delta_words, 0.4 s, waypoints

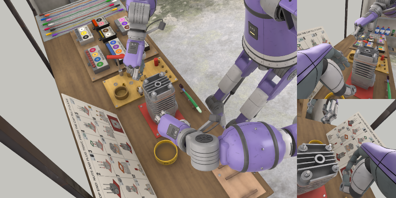R -109 671 610, -2 100 -2, -32 -2 -95, 5, tips 18 32 107, 19 60 108, 6 43 65, -10 42 58. L 14 676 406, 15 78 60, 91 13 -40, 49, tips 15 -15 124, 24 -78 126, 6 -79 125, -10 -41 66. Base. Camera 891, -9 80 59, 99 11 0

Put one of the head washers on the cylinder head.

R right 41 up 6 near 74 tipaway 0 close 5t500503498i500497498m500500500r500500501 L right 0 close 1t500501500m500500500r500500499 B500500500
